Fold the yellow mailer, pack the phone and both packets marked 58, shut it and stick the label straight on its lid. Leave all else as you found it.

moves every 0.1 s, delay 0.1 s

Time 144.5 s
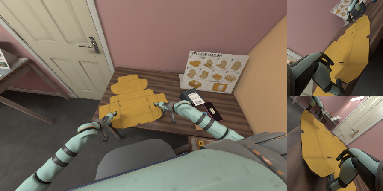C555 R528655328482597514422477558028t511512590i513568591m505536563e605611258 L454655308509597522460524411028t511488590i513432591m505463563e399616218 E486552

R480492495e484513495 L519491505t510500499
R479495495t503499500 L520495506t506501499
R477497494t495497501 L522498506t498502500
R475501492t493497501 L525501505t494502501
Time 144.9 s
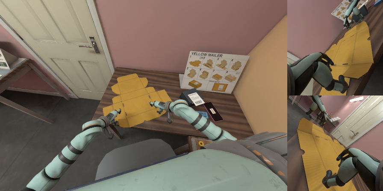C555 R519652325481597514423477559027t520513590i513568591m505536563e598617256 L462652310509597522461524411027t522487590i513432591m505463563e407621221 E486552

R473503492 L527503505t493502501
R473506492 L527507506t494501500
R476512493t498499500 L524512506
R480516494 L520516505
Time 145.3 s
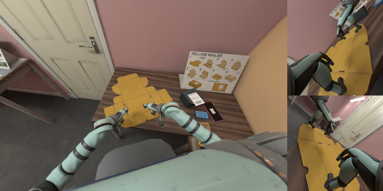C555 R507655322481597514423476559029t514511590i513568591m505536563e588623255 L474656313509597522461524411029t514489591i513432591m505463563e417625225 E486552

R485520495 L515519503
R490517496 L510517501
R496508497 L504508500
hold
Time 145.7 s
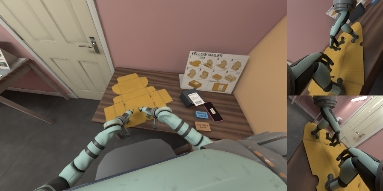C555 R502663320481597514423476559030t513510591i513568591m505536563e583624253 L480663315509597522461524411029t513489590i513432591m505463563e422626226 E486552

hold
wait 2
Lt499501500
R500497500
hold
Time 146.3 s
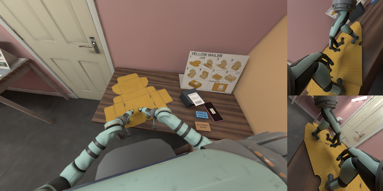C555 R502663320481597514423476559030t513510591i513568591m505536563e583624253 L480663315509597522461524411029t513490591i513432591m505463563e422626226 E486552

hold
hold
R514483506500497500500 L486481494
R529470513500494500500 L471466488t501500500
R540476520500492500500e543473527 L459474484
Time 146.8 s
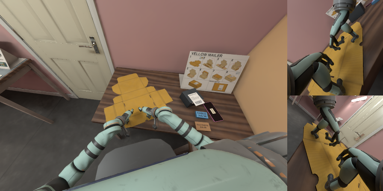C555 R506658322481597514421476557030t513510591i513568591m505536563e591620259 L475658313509597522461524411030t512490591i513432591m505463563e416624223 E486552

R547488524500492500500e544466526 L454491482
R549493526500493501500 L466514486500501500500
R549495526500493500500 L481531492
R550498526500493500500e528464519 L492524496
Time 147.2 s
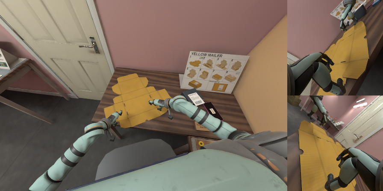C555 R526654333479597512415476547030t513510591i513568591m505536563e609604270 L460659307510597522461524411030t513490591i513432591m505463563e404619216 E486552

R549502524500493500500e516477510
R534518515500493501500e500498503 L500500499
R516532505500494501500 L501498500
R499524498501496500500 L506500502
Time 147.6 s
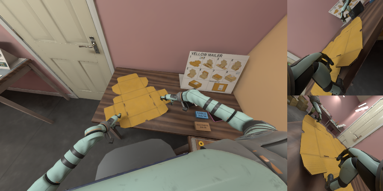C555 R543659341477597509411475538030t513510591i513568591m505536563e610601272 L458664306509597522461524411030t513490591i513432591m505463563e404620216 E486552

R488508494 L512500504
R484501492 L516498505
R483499492 L517496506
R489497494 L511496504
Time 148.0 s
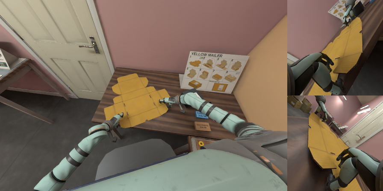C555 R539664339477597509410475536030t513510591i513568591m505536563e608604272 L464664309509597522461524411030t513490591i513432591m505463563e410622219 E486552

hold
hold
hold
R499499499
R498497499 L500497499
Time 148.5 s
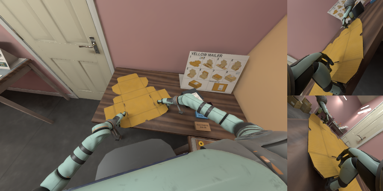C555 R537664339477597509410475536030t513510591i513568591m505536563e608604272 L466663310509597522461524411030t513490591i513432591m505463563e410623219 E486552

R494490497 L503492500
R490483495499501499500 L508485502
R485479493499503499500 L513481505500497500500
R481478492500506500500 L517480507500494500500
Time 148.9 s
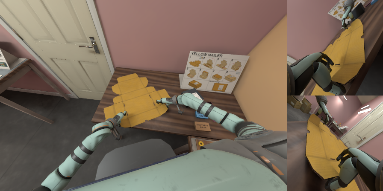C555 R534659337478597509410477537030t513510591i513568591m505536563e610601273 L468659311509597522461524411030t513490591i513432591m505463563e414624221 E486552

R477482491501507500500 L522483509500493500500t500499500
R474488490500506500500 L525488510500493500500e531508510
R473495490500506501500t501501500 L525495510501494500500t500499500e526505513
R473502489500505501500 L525501510501496500500e517502518
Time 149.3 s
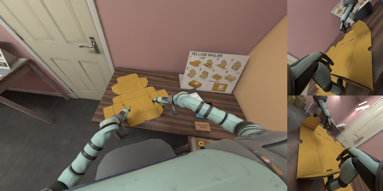C555 R524654334479597511414477545030t512510591i513568591m505536563e606606272 L478654315507597523470524407029t513489591i513432591m505463563e426627225 E486552

R475509489500503500500 L524508509500498500500e507499523
R477514490 L521514508e505498520
R482519492t501500500 L515519506e507499511
R488520494 L511520503e508500505
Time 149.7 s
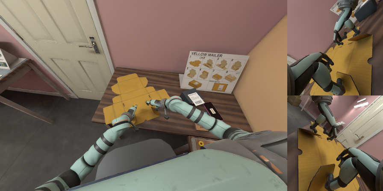C555 R514659330479597512416476549029t513511591i513568591m505536563e597614268 L488658319506597523473524407029t512489591i513432591m505463563e430627233 E486552

R494512496 L506512501e504500502
hold
L499500499
Rt501499500 L499500499t501501500
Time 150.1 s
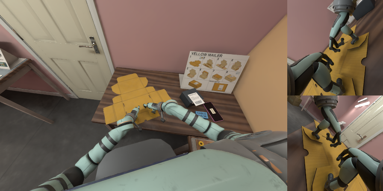C555 R511663329479597512416476549029t513511591i513568591m505536563e596616268 L490663320506597523473524407028t512489591i513432591m505463563e431627234 E486552

R502496501 L497496498
R514478505t500499500 L485479494
R527461512 L470461490
R537465522e530470515 L455465490
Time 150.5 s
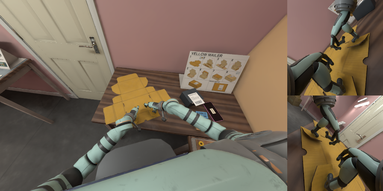C555 R516657331479597512416476549030t514510591i513568591m505536563e602610270 L486657319507597523473524407029t513489591i513432591m505463563e426626231 E486552

R539480533 L446480497
R522494547 L447494518e458483509
R503502559 L453502538e466480527
R494506564 L457506549
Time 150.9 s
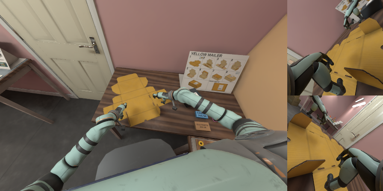C555 R528651349479597512416476549030t513510591i513568591m505536563e603602284 L464651323507597523473524407029t513490591i513432591m505463563e409620235 E486552

R491507563 L459507551
R490507562501501499500 L460506550
R491508559 L462507546
R493517546 L470516536
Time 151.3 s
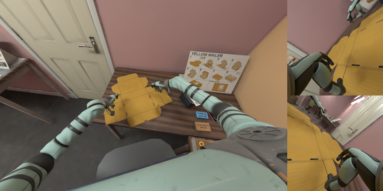C555 R525655376479597511416476549030t513510591i513568591m505536563e583601300 L447654345507597523473524407029t513490591i513432591m505463563e403610250 E486552

R494527531 L478527525
R496526516 L488525514
R497518503 L496516504
R498508497 L500507498
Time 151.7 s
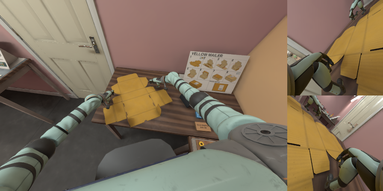C555 R523665388479597512416476549030t513510591i513568591m505536563e564598308 L439665355507597523473524407029t513490591i513432591m505463563e405607257 E486552

L501501497
R499501497500500500500
R499501498
Lt500501500
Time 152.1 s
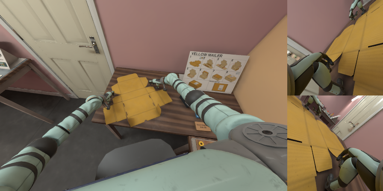C555 R523666389479597512416476549029t513511591i513568591m505536563e562597310 L439666355506597523473524407029t513489591i513432591m505463563e405608258 E486552

hold
R498501496 L502500500
R495501495 L505500501
R490501493 L509500503
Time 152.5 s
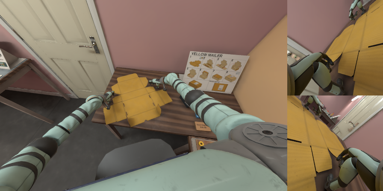C555 R522666389480597512416476549029t512511591i513568591m505536563e563598309 L439666355506597523473524407029t512490591i513432591m505463563e406608258 E486552

R487501492 L513500504
R489498493 L510497503
R492495494 L506493501501501500500t503500500
R492491493500502501500t506501500 L502490501501502499500t505499500
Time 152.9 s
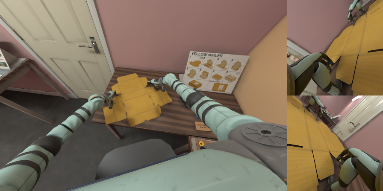C555 R519665387480597512416477549031t508509591i513568591m505536563e565600307 L442665357506597523472524407031t508491591i513432591m505463563e407608259 E486552

R489488489500503501500 L498487500501503499500t507498499
R485486485500504501500t509503499 L496485500500503499500t508498499
R483486482500505501500 L495484501500504499500t509497499
R480486481500505501500t511504499 L496485501501505499500t510497499
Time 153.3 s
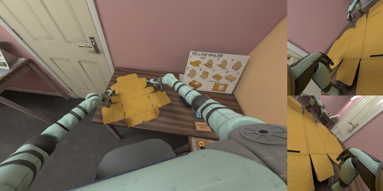C555 R516660383481597514418477553031t507509591i513568591m505536563e575602303 L440660357507597523468524408031t508491591i513432591m505463563e402603260 E486552

R477487482499505501500 L498486502501504499500t511497499
R477489483499504501500t512503499 L502488502500503499500t512497499
R479492486499503501500t513502499 L506490503500502499500
R484498490t514502499 L507496502t511499499
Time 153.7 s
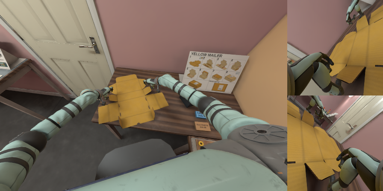C555 R509654378482597515422477558028t507512590i513568591m505536563e578601303 L438654358509597523462524411028t511488590i513432591m505463563e398598263 E486552

R490504494500501502500t514500499 L505501501t510500499
Rt514497500 L504503501500500500500t508502500
R495509496500501501500t513495501 L503504500t507503500
Rt512493501 Lt506504500
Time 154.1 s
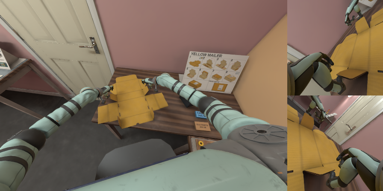C555 R507651378481597515422476558023t513517588i513568591m505536563e578601303 L438652359509597522461524411025t516486590i513432591m505463563e398598264 E486552

Rt512492501 Lt505504500
Rt511491501 Lt505505500
Rt510490502 Lt504505500
Rt508489501 Lt504505500
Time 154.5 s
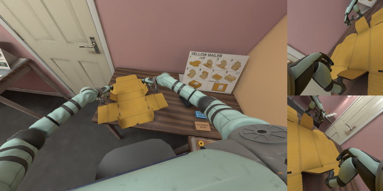C555 R507651378481597514422476558025t517515589i513568591m505536563e579601304 L438652359509597522461524411028t515488590i513432591m505463563e398598264 E486552

Rt508489501 Lt504504500
R496503500t499496500 L504500503t498501500
R492493500501499500500t491502500 L512492503501499500500t495499500
R486490498t490505499 L520490503501498500500t495498500
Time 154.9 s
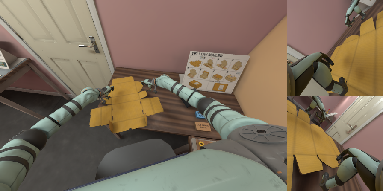C555 R506654376481597514422477559034t523506591i513568591m505536563e578602301 L441653358509597522462524411031t517491591i513432591m505463563e400599262 E486552

R480494494 L524495504
R476500492t496502499 L526501505t498499500
R474504492t498501500 L526504507
R474507493 L525507507
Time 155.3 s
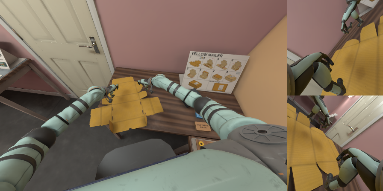C555 R496653374481597514422476558030t514510591i513568591m505536563e571604303 L451653362509597523463524410029t513490591i513432591m505463563e408602267 E486552

R477511493 L523511505
R480515492 L520515504
R485519493 L516519503
R490519495 L511518501
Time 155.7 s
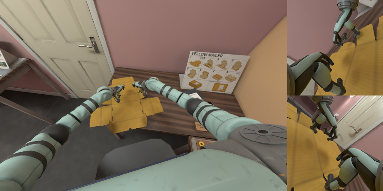C555 R486659372481597514422476558029t513511591i513568591m505536563e562606302 L461659364509597523463524410029t513490591i513432591m505463563e418604270 E486552

R495511497 L505510500
hold
hold
hold
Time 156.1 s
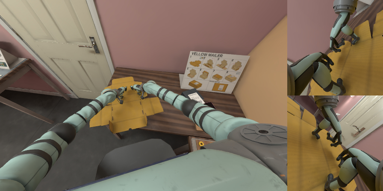C555 R485664371481597514422476558029t513511591i513568591m505536563e560606301 L463663365509597523463524410029t513490591i513432591m505463563e420604270 E486552

hold
hold
L501499498
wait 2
R516480497500498501500 L477483492500503500500
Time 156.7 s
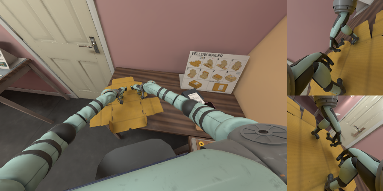C555 R485664371481597514422476558029t513511591i513568591m505536563e560606301 L463663365509597523463524410029t513490591i513432591m505463563e420605270 E486552

R533463496500496501500 L454470485500505499500
R546469494500495500500 L444474478500506499500
R551486494500495500500 L441482475499507500500
R540511497499495500500 L439488474499507500500
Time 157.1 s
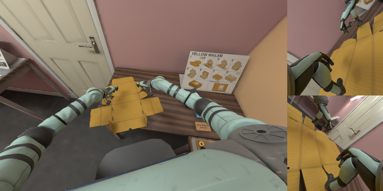C555 R503653370480597514419476553029t513511591i513568591m505536563e580603300 L440654357511597522456524414029t513490591i513432591m505463563e397596263 E486552

R524530500499495500500 L441496476500506499500
R511523501 L455515483500506499500
R502507500 L473531491499506500500
R494501498 L495525496
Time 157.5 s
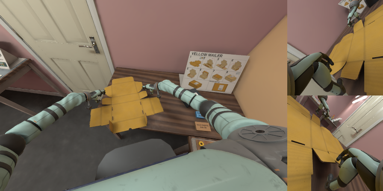C555 R509662370479597512416476549029t513511591i513568591m505536563e581604299 L421660350514597520448524418029t513490591i513432591m505463563e391595257 E486552

R488501496 L510509500
R484499495 L517499502
R484498494 L518497503
R490498496 L511497502
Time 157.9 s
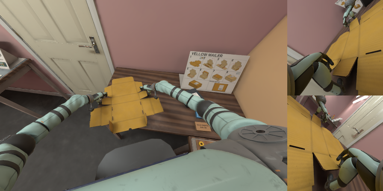C555 R502662368479597512416476549029t513511591i513568591m505536563e577605299 L427662351513597520447524418029t513490591i513432591m505463563e393596259 E486552

R496498498 L504498500
hold
hold
hold
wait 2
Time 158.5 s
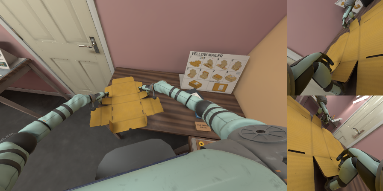C555 R502662368479597512416476549029t513511591i513568591m505536563e576605299 L428662351513597520448524418029t513490591i513432591m505463563e394596259 E486552

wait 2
R496491497 L506491500501501500500
R490483496501501501500 L512485501501500500500
R486481496501504500500 L516482503500497500500
R482482496500506500500 L519481504500495500500
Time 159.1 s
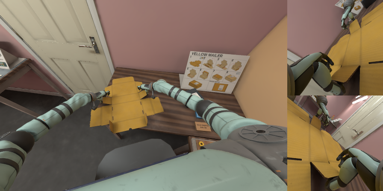C555 R498657367479597513418476551029t513511591i513568591m505536563e577605300 L432657352513597520449524418029t513490591i513432591m505463563e392593261 E486552

R478484495500507500500 L523484504500494500500
R475489494500507500500 L526489505500493500500
R473495493500506501500 L527495506501494500500t500500499
R473501493500505501500 L527501506501495500500
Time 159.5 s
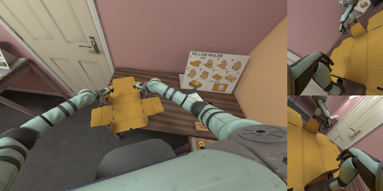C555 R487653365480597515423475559029t512511591i513568591m505536563e570608298 L442653355511597522456524414029t512490591i513432591m505463563e396595262 E486552

R475509493 L525509505
R478514494 L523515504500499500500
R483519495 L518520503t501500500
R489521496t501500499 L513521502
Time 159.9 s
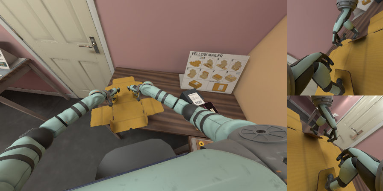C555 R477659363480597515425475561029t512511591i513568591m505536563e560611297 L452660357510597522459524412029t512489590i513432591m505463563e405601265 E486552

R494513498501500500500 L507513500
hold
hold
hold
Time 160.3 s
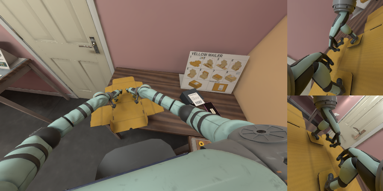C555 R476663363481597516425475561029t513511590i513568591m505536563e557611297 L454663358510597522458524412029t513489590i513432591m505463563e408603266 E486552

R514479502 L487479496t501501500
R529461506t501499500 L472461493
R544466508500501500500t500499500 L459465489500499500500
R554479507500502500500 L450479484500497500500
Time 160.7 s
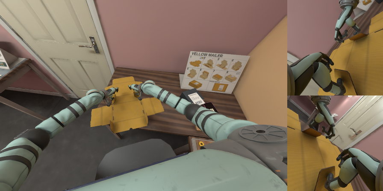C555 R487652365481597516425475561029t514511590i513568591m505536563e569609297 L443652355510597522459524412029t513490591i513432591m505463563e397597261 E486552

R559490499500505500500 L450490474500494499500
R558499488500509500500 L455498464500492500500
R557504478500510500500 L461504456500490500500
R555507473500510500500 L465507451500490500500
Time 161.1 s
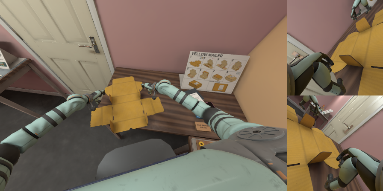C555 R512651361483597518432475569029t513511591i513568591m505536563e589609287 L422651340507597523470524408029t513490591i513432591m505463563e384596243 E486552

R554509471500509500500 L467508450500491500500
R551512472500507500500 L469512453500493500500
R540522478499504500500 L476522463500496500500
R528531485 L484531475
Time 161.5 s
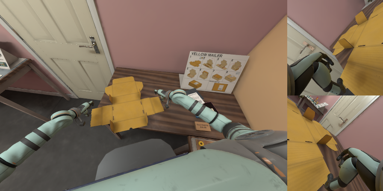C555 R533658351484597519440475576029t513511591i513568591m505536563e603609272 L409658322505597524480525405029t513490591i513432591m505463563e379597224 E486552

R514526492 L492526487
R504515498 L498515496
R501506499 L500506499
R500501499
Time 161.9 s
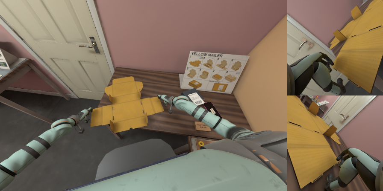C555 R537666349484597519440476576029t513511590i513568591m505536563e604609269 L407666318505597524480525405029t513490591i513432591m505463563e381599222 E486552

hold
Rt500499500 L501498500
R500500499501500500500
hold
